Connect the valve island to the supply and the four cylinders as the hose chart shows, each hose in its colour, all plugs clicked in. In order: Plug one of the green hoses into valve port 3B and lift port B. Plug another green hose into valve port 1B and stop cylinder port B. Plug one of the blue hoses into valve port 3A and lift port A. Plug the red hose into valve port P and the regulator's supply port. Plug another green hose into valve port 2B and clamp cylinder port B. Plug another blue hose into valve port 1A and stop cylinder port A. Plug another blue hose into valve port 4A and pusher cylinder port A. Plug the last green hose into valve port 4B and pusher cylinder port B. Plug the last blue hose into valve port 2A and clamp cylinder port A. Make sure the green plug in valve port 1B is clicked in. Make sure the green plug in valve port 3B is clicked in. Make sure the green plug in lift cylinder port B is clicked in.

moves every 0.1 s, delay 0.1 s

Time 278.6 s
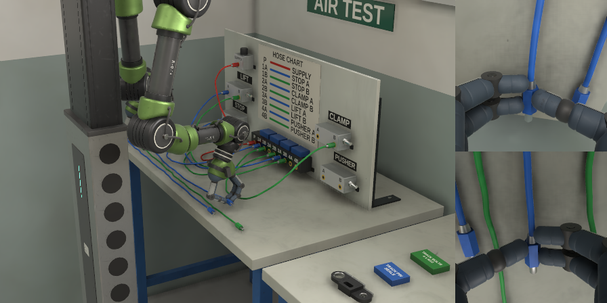C521 R500728735519598504582482555005t500489628i512511630m488513631e448652678 L408727899503599513413509452004t500509626i512489630m488487631e418658813

R520460508502502483500t500508496i500494497m500492496 L522446488514500508500
R522460508502502483500 L526443486516500508500
R524464506501499484500t500509494i500493496m500491495 L529443483515500506500
R525469503501495486500 L532445481514500502500
R527475500500489489500 L535450477515500497500
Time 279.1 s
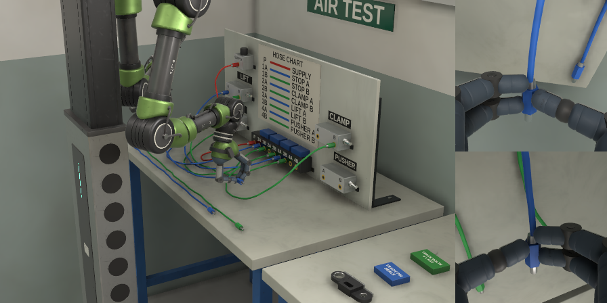C521 R510712738541591507576462553005t500490628i512511630m488513631e448651674 L419704894493594533412509454003t500509626i512489630m488487631e417659799

R528480496498485492500t500509494i500491495m500489494 L536456474517501492500
R528483492497482495500 L535463471515504491500
R527485488496481498500 L534469470511508492500
R527486485496480501500t500510494i500490494 L533475469507513495500
R527487483497480503500 L533480469504516497500
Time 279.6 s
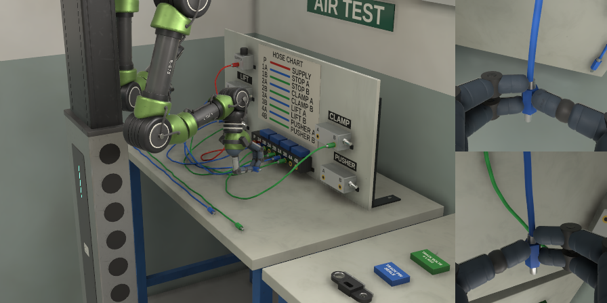C521 R522703736546587516557457570004t500491627i512511630m488513631e445652680 L434687883503585552411526463003t500509626i512489631m488487631e409657786

R527487481498480506500t500511494m500488493 L532484469502518498500
R527488479499480507500 L531487468501519498500
R526489477502480506500t500512493i500489494m500487493 L530489467500520499500
R525491475505481503500 L530491465500521499500
R525493474507481500500t500512492i500488493m500486492 L529492463499521500500
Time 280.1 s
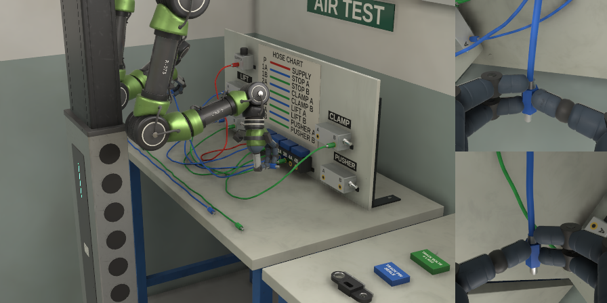C521 R534698728532591528537461585003t500492627i512511631m488513632e445655694 L448680869519583552405529489003t500509626i512489631m488487631e399655781

R526496473509481499500 L528494462499521500500
R526498472509481498500t500513491i500487492m500485491 L527496462498521500500
R525500472509481498500 L527498462498522500500
R525502472509482497500t500514490i500486491m500484490 L527500461498522500500
R524504473510482497500 L528501461498522500500
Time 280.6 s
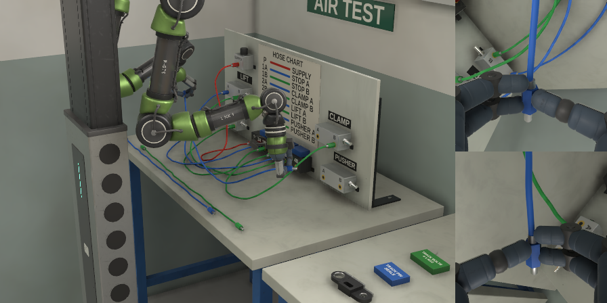C521 R545697716522585548512449585003t500492627i512511631m488513632e451657704 L461678852533584542406528519003t500509626i512489631m488487631e388653784

R522505474509482497500 L529502461498521500500
R521506475509483498500 L531504462498521500500
R521508478509483498500 L534506463498521500500
R522509481509484498500 L536508464499521501500
R521509486508484498500 L537510464499520502500
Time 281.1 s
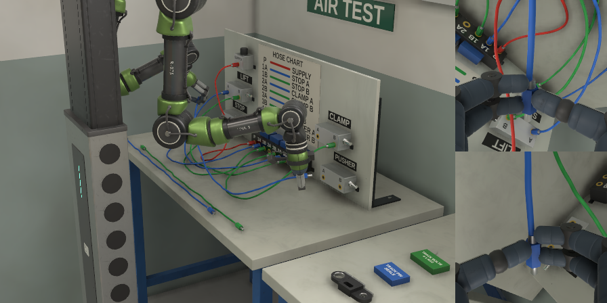C521 R554700706510576564488437577003t500492626i512511631m488513632e466659705 L475680836544585528416528546003t500509626i512489631m488487631e386653795

R521509490508484498500 L539513464499520503500
R519510496508485499500 L540515464499519504500
R517510500508485499500 L541517465499519505500
R514510507507486500500 L542520466499518507500
R512510512507486500500 L543523467499518509500
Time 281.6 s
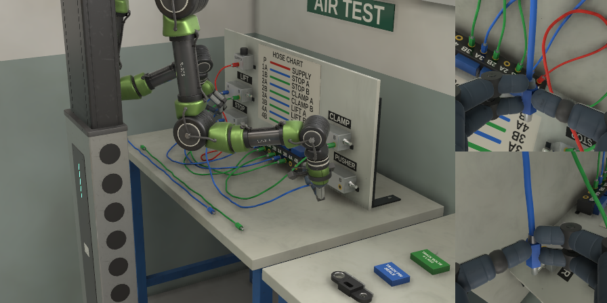C521 R563704704494567574471428563003t500492626i512511631m488513632e480658701 L493686820545588514431524569003t500509626i512489631m488487631e399657801

R509510519506487501500 L544526468498518511500
R507509523505488502500 L543527470497517512500
R504508525504491503500 L537524475496513512500
R502507523502493503500 L530520481496510511500
R501506522502494503500 L524518486496508510500
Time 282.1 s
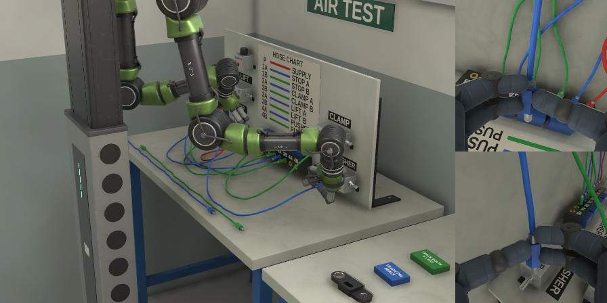C521 R566708712479561577463422551003t500492626i512511631m488513632e488657700 L511698807531595502446516583003t500509626i512489631m488487631e421659801

R500506523501494503500 L524518487496508510500
R499508533501494505500 L531525486496509512500
R500511544500493507500 L539532484495510513500
R499515555499495508500 L543538485495507512500
R499517561497497508500 L543539488496504509500
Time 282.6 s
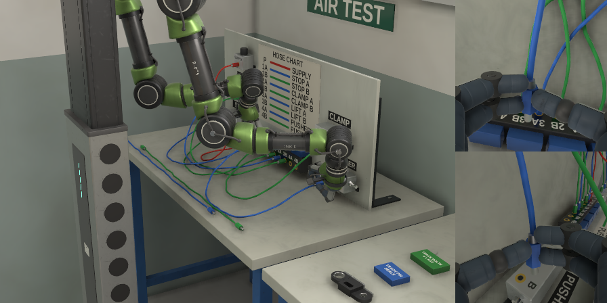C521 R566712726467558575464419546003t500492626i512511631m488513632e494656702 L525709800513599493455512588003t500509625i512489631m488487631e443656798

R498518561497499507500 L539537493497502505500
R497516556 L532533496498501502500
R496513546499500502500 L523526499
R496509534 L516519500
R498506523 L510511501
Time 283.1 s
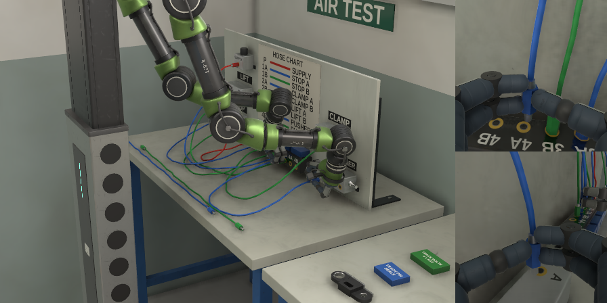C521 R566720750461557572470418548003t500492626i512511631m488513632e499655708 L540724797505599489456512589003t500509625i512489631m488487631e461648796

R499503514 L506506501
L502503501t500488493m500514492
R499500503 Lt500491496i500511494m500511494
Li500510494
Lt500491495
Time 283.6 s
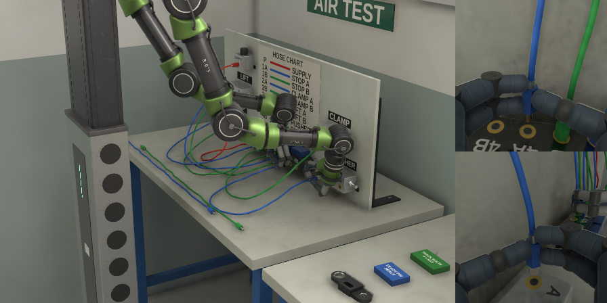C521 R566721755461557572470418548003t500492626i512511631m488513632e499654709 L543727798506599489456512589004t500509626i512489631m488487631e463647796

Li500511494
L499499500
hold
R498499500
hold
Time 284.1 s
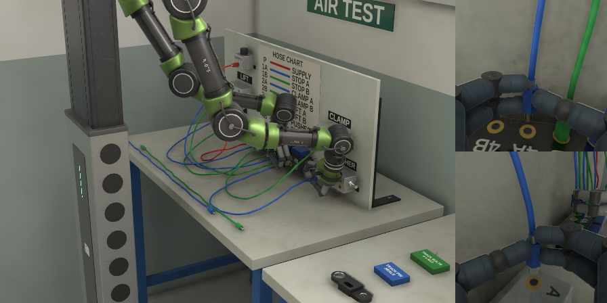C521 R566721755461557572470418548003t500492626i512511631m488513632e499654709 L543727798506599489456512589004t500509626i512489631m488487631e463647796

hold
R498498501
hold
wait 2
R502500501501500498500 L502499503500499501500
R504501501502500497500 L505499505
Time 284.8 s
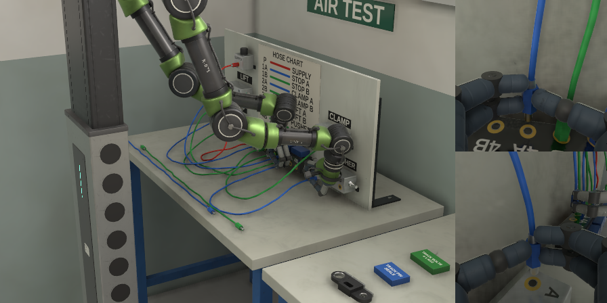C521 R566721755461557572469418548003t500492626i512511631m488513632e499654709 L543727798506599489456512589004t500509626i512489631m488487631e464647796

R506501502 L507498505
R505500502501501498500 L506499504
R505499503 L504499503
R503499503 L503499503
R503499503 L504498503
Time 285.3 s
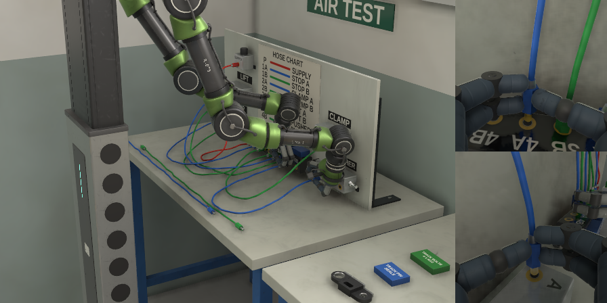C521 R569722756463557574467418547003t500492626i512511631m488513632e500654709 L546727799505599489455512589004t500509626i512489631m488487631e468645797

R503499503 L504499503
R504499503 L503499503
R503498503 L502499502
L502499502t500490494i500511493m500512493
Lt500488493i500513492m500514492
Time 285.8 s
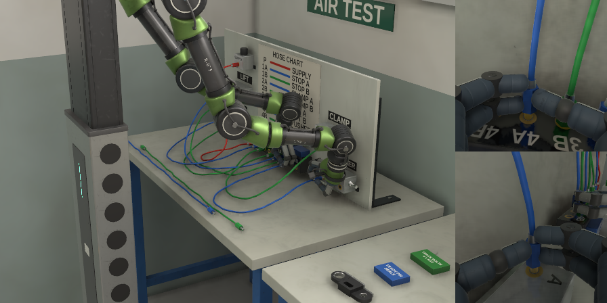C521 R570722757463557574467418547003t500492626i512511631m488513632e502653710 L547727800505599489455512589004t500509626i512489631m488487631e470643797

Lt500486491i500514491m500515491
Lt500486490i500515490m500516490
hold
L501498501499500500500
R503498503
R504498504500499499500 L501499502499500501500
R507498505 L503499503
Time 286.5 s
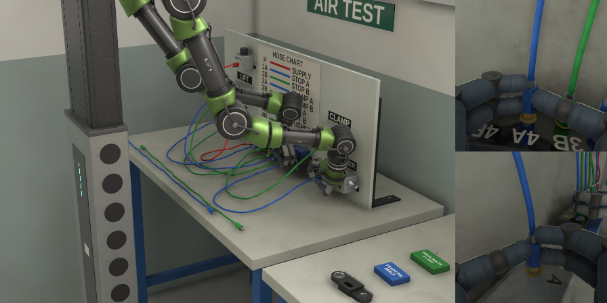C521 R570722757463557574468418547003t500492626i512511631m488513632e503653710 L547727800505599489455512589003t500509626i512489631m488487631e470643797

R508498506 L504499503
R510497507
R512497508 L501500502
R512496508 L500500501
R510497507
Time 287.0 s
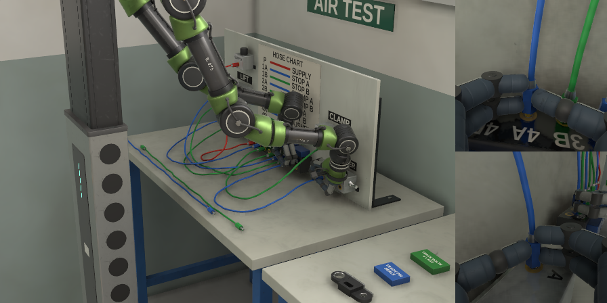C521 R572722758463557573467418547003t500492626i512511631m488513632e506652711 L548727800504599488455512589003t500509626i512489631m488487631e472642797

hold
R507497505
R503497503
R500498501 Lt500487491i500514491m500515491
R498498500 Lt500490494i500511493m500512493
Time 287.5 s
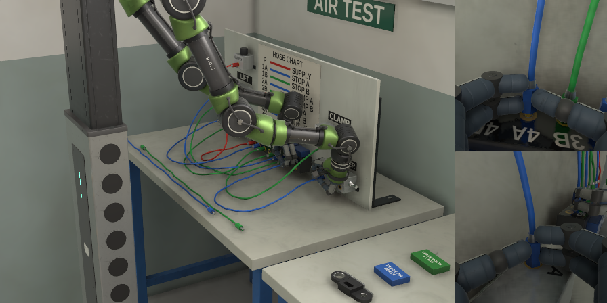C521 R572722758463557573467418547003t500492626i512511631m488513632e505652710 L548727800504599488455512589003t500509626i512489631m488487631e472642797

R496499500500500500500 Lt500489493i500512492m500513492
Lt500487492i500514491m500514491
Lt500486490i500515490m500516490
hold
hold
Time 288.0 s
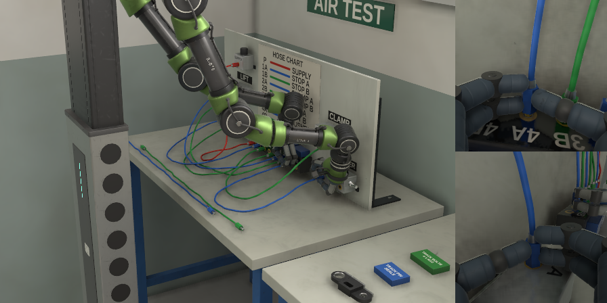C521 R572722758463557573467418547003t500492626i512511631m488513632e504652710 L548727801504599488455512589003t500509626i512489631m488487631e471642797

L500499502500500501500
L501498502499500502500
L504498503
L507498505
L510498507
L512497508
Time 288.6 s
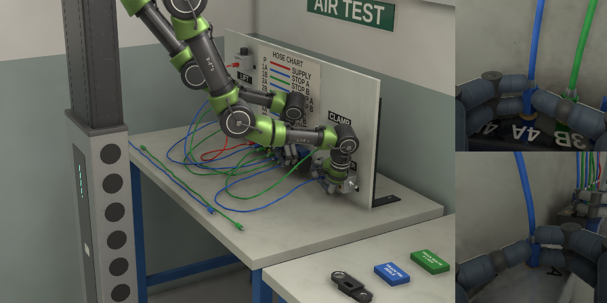C521 R572722758463557573467418547003t500491627i512511631m488513632e504652710 L548727801501599487455512589003t500509626i512489631m488487631e474640797

L513497508
R497500500 L510497507
L510497506500499499500
L509497506
L504498503
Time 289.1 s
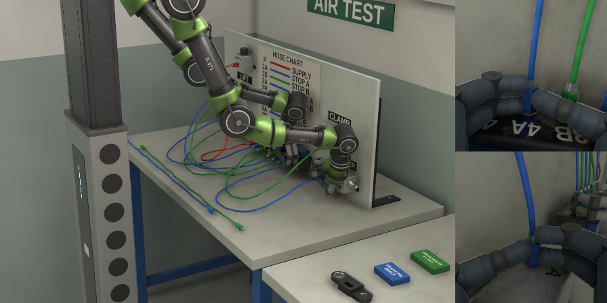C521 R572721758463557573467418547003t500491627i512511631m488513632e505652710 L549727801501599487455512589003t500509626i512489631m488487631e476638798

L500498501
L497499500
L496499499
hold
hold
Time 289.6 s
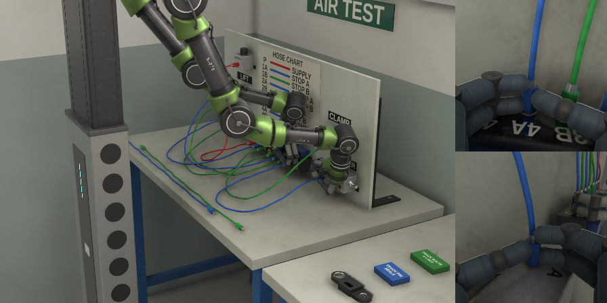C521 R572722758463557573467418547003t500492627i512511631m488513632e504653710 L549727801502599488455512588003t500509626i512489631m488487631e474640797

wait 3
R497499500
hold
hold
Lt500486491
R497499501t500509494i500491494m500489493 L497499500t500492494i500509493m500510493
R497499500t500497500i500501498m500499497 Lt500503500i500499497m500501497
Rt500489503i500508500m500506499 Lt500511503i500492499m500494499
R497497497t500487503i500509500m500508499 L495496500t500513504i500490500m500492500
R498496494t500487504i500509501m500508500 L494492500t500513504m500492500
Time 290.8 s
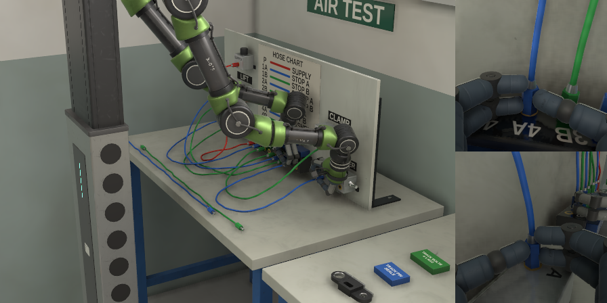C521 R571722758463557573467418547011t500486628i512514630m488515630e503653710 L549727801502599488455512588011t500514627i512486629m488485630e473641797

R499491488t500494501i500504500m500504500 L490483499i500496501m500496501
R499488481t500499500m500501500 L485474499t500506502m500499500
R497484471499502500500 L473465500t500501501
R495483463498505500500 L460461501500499499500t500498500
R494485460496509501500 L448462503499496493500t500497499
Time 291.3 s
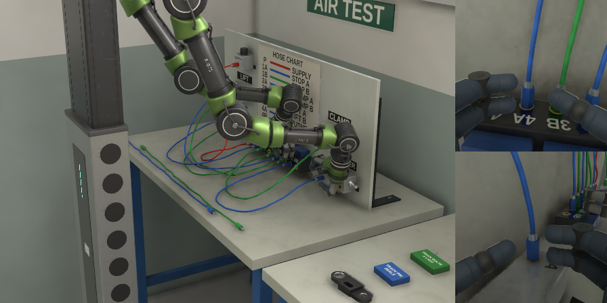C521 R571718750464557573468418548025t500478630i512520630m488520631e500654707 L543717801502599488455512588027t500524630i512480631m488479631e461648798

R493488463494512502500 L443466505499493487500
R493491471494512502500 L448473507499492485500
R494494478495510502500 L458479508499492487500t500499500
R495496483496509502500 L466484507499492489500
R495497483495509502500 L469486507498492490500
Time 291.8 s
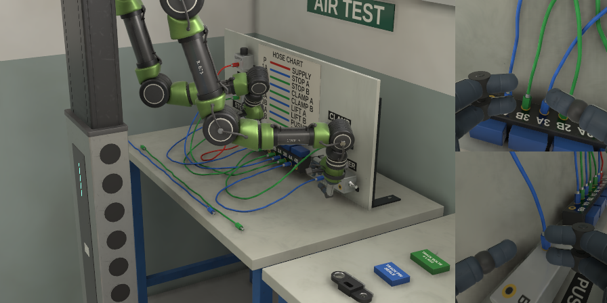C521 R569713736474562574478422558025t500479629i512520630m488520631e493656704 L522704803521597488449521583024t500521629i512480631m488480631e432658800

R493497481494511502500 L461485510498489490500
R489495477493513502500 L452483514498486489500
R484495476493515502500 L445484518498484490500
R481494477492516502500 L443486521498483492500
R479494480492517502500 L446490525499482495500
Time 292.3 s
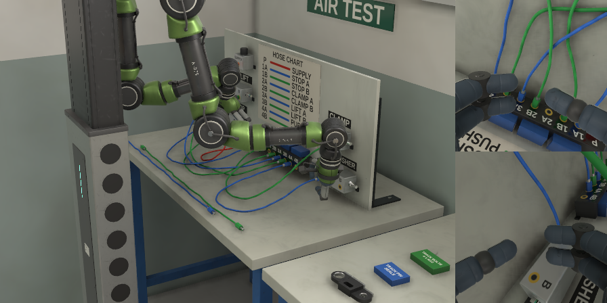C521 R565712727486568572492427568025t500479629i512520630m488520631e484658703 L504698808537592491439532572024t500521630i512480631m488480631e407658801

R479495482492517503500 L449494528499481498500
R478496485492517503500 L453498531500481500500
R477496487493516503500 L455501533500481501500
R475496489492516502500 L458503535500480502500
R474496491492517502500 L459504537501480504500
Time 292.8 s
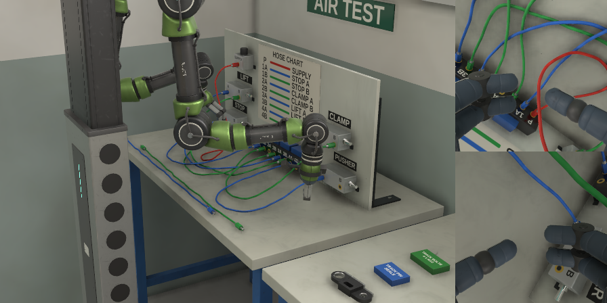C521 R557710719501576565513436575025t500479629i512520630m488520631e471659704 L483696821541591501422535552024t500521630i512480631m488480631e390655795

R473497494492517503500 L462506539501480504500
R473497496493517503500 L465507540501480505500
R474498499493516503500 L466509540500480505500
R474498502492516503500 L467509541500480505500
R475500505492516503500 L466510541500480505500
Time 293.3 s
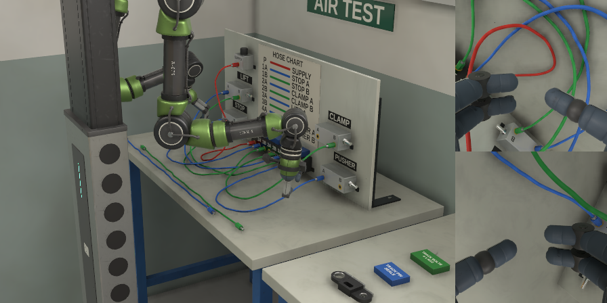C521 R546709717513583553535446576025t500479629i512520630m488520631e457658704 L467699839534593512408530526024t500521630i512480631m488480631e391654785

R475501508492517503500 L466510541499480505500
R476502509493517502500 L464511541499480505500
R476503510493517502500 L463511541498480505500
R476505511493516502500 L461511541498481505500
R475507512492516503500 L459511541498481505500
